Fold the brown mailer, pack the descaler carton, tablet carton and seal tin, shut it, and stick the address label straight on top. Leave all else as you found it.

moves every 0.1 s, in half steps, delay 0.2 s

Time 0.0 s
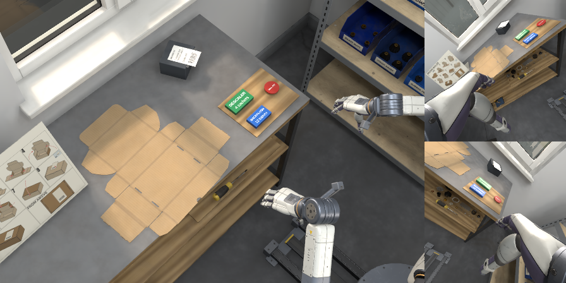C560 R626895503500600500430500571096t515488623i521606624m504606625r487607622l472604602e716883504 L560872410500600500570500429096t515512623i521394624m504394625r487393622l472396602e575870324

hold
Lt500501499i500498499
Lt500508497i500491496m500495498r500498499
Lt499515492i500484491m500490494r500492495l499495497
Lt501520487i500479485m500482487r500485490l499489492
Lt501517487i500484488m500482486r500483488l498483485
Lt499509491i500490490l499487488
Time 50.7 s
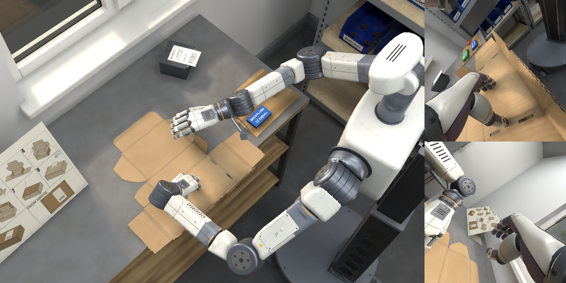C560 R481878479433575501435443449034t515522624i521571625m504571625r488572621l473573609e592865543 L484926445492599508430500428083t515502625i521402625m504406625r488404622l473405607e529876375

R518532536511496458500e492474510
R520520536504494464500e496474516
R522512532498494466500e498476516
R522504528496492468500
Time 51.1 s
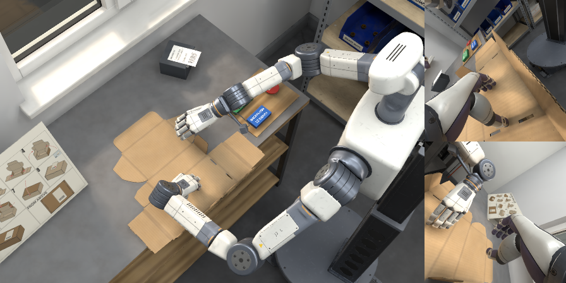C560 R487886485459590510423471442034t515522624i521571625m504571625r488572621l473573609e590861543 L484926445492599508430500428083t515502625i521402625m504406625r488404622l473405607e529876375

R520498520494490474500
R520496516492490476500
R520494514492490478500
R518490510494490482500
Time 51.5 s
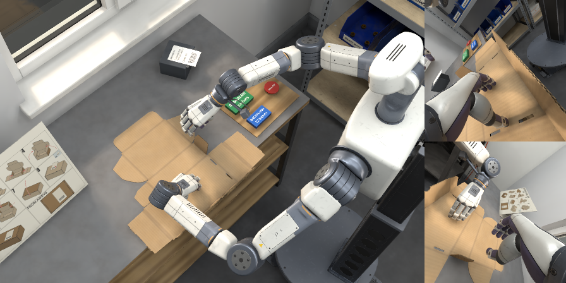C560 R493887491478597505423486438034t515522624i521571625m504571625r488572621l473573609e590856547 L484926445492599508430500428083t515502625i521402625m504406625r488404622l473405607e529875375

R514490508494490486500
R512490506494492488500e500486510
R508492504494494490500e500486508
R506496502496494494500
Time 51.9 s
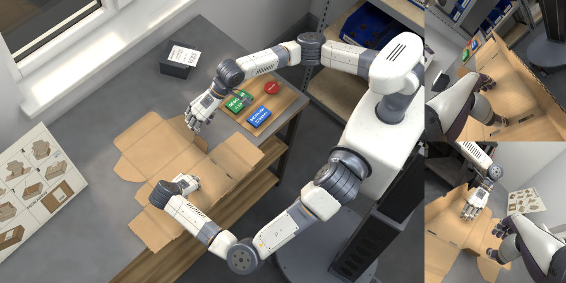C560 R498884492489599499426492433034t515522624i521571625m504571625r488572621l473573609e590853549 L484926445492599508430500428083t515502625i521402625m504406625r488404622l473405607e529875375

R500498500498496496500
R498502500
hold
hold
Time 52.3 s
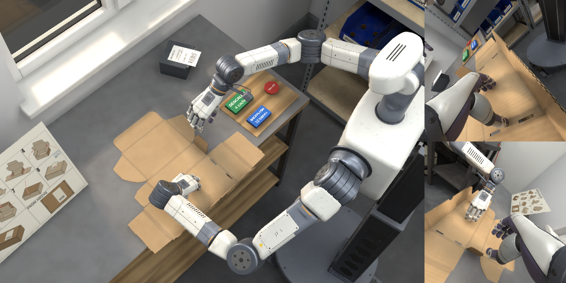C560 R500883493493600497429493430034t515522624i521571625m504571625r488572621l473573609e590851550 L484926445492599508430500428083t515502625i521402625m504406625r488404622l473405607e529875375

hold
R494506502
R494512502e500508502 Le502512498
R496522500e500518502 L500522498e500520496
R496530500e500528502 Le500526494
R494534500e500532500 Le500528494
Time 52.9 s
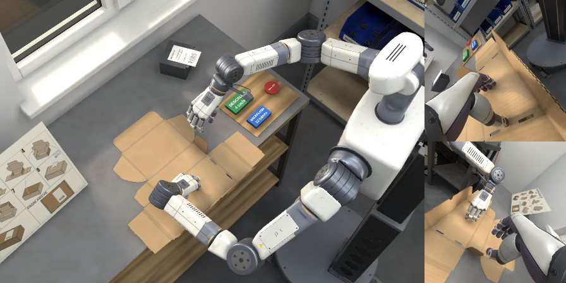C560 R500884493493600497429493430034t515522624i521571625m504571625r488572621l473573609e590852550 L484926445492599508430500428083t515502625i521402625m504406625r488404622l473405607e529876375

R494538500e500536500 Le498530494
R496540500e500538500 L500522500e498532494
R496540500e500538500 Le498534494
R494536502e500536500 Le498530496
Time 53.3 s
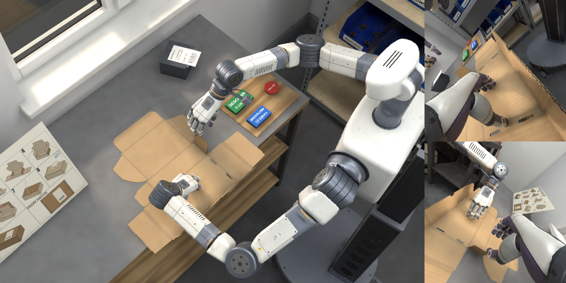C560 R500890493493600497428493430034t515522624i521571625m504571625r488572621l473573609e590858550 L484926445492599508430500428083t515502625i521402625m504406625r488404622l473405607e528881373

R496534502e500530500 L500524500e500526496
R496528500e500524500 Le502522498
R496520500e500516500
hold
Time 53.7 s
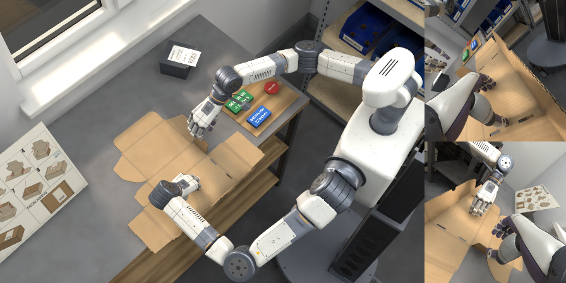C560 R500898493493600497428493430034t515522624i521571625m504571625r488572621l473573609e590866550 L484926445492599508430500428083t515502625i521402625m504406625r488404622l473405607e527886372

hold
hold
hold
R496528500
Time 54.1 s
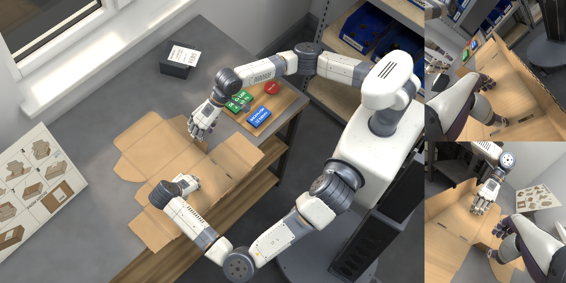C560 R500900493493600497428493430034t515522624i521571625m504571625r488572621l473573609e590868550 L484926445492599508430500428083t515502625i521402625m504406625r488404622l473405607e526887372

R494552498t500503500i500497500m500497500r500497500l500497500
R492558496500500498500t501508499m500498500
R492552496502500496500t500504500i500496500m500496500r500496500l500495500
R490542494506500494500t500504500i500495500m500495500r500496500l500495500
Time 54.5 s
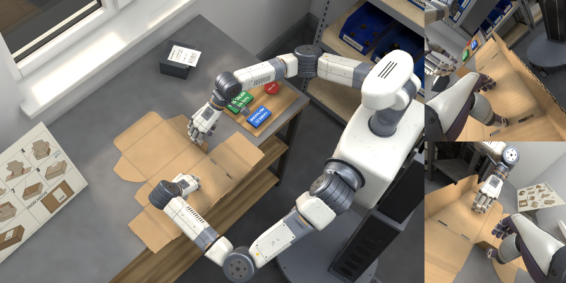C560 R500906492494600497428493431031t515524624i521570625m504570625r488570621l472572609e590871549 L484926445492599508430500428083t515502625i521402625m504406625r488404622l473405607e526887372

R488534492510500490500t499502500i500495500m500495500r500496500l500495500
R486524490514500486500t500503500i500495500m500495500r500496500l500495500
R484516488516500482500t500503500i500496500r500496500l500497500e462464466
R488508492512502488500t500506499i500497499m500498499e472468478
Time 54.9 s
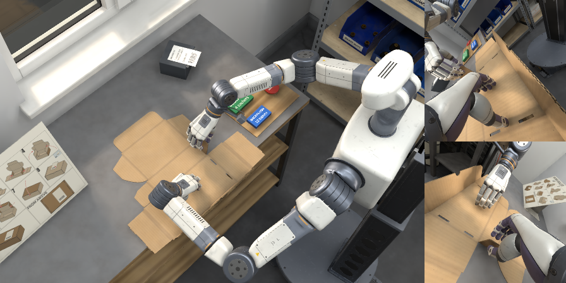C560 R499914491499600502428501430020t515529624i521564625m504564625r488565621l472566609e588872545 L484926445492599508430500428083t515502625i521402625m504406625r488404622l473405607e526887372

Rt501517495i500491497m500495498
Rt503525490i500487495m500493497
Rt502517493i500491497m500495498r500494500l500495500
Rt503520490i499487495m500494498l500494500
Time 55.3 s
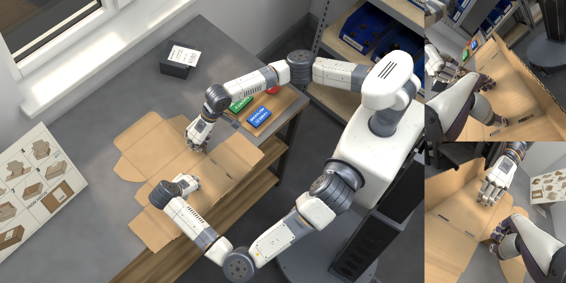C560 R498915490506599509428511431002t516541622i521557623m504559624r488562621l472564609e583867541 L484926445492599508430500428083t515502625i521402625m504406625r488404622l473405607e526887372

Rt503525486i499483492m500493497
Rt504526486i499481492m500491497r500495498l500497500
Rr500495498
Rt504527485i498481491m501491496l500498500
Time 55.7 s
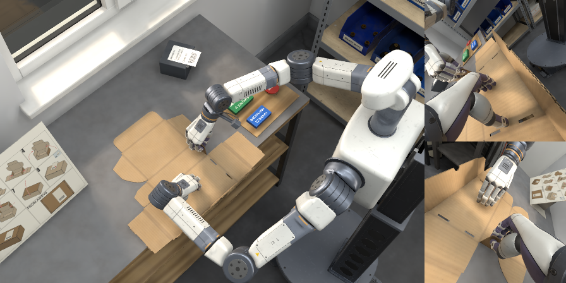C560 R498916490506599509428510431000t516544620i521556623m504557623r488558622l472558609e583868541 L484926445492599508430500428083t515502625i521402625m504406625r488404622l473405607e526887372

Rt504528484i498480491m501490496l501497500
Rt503529483
R496504500
hold
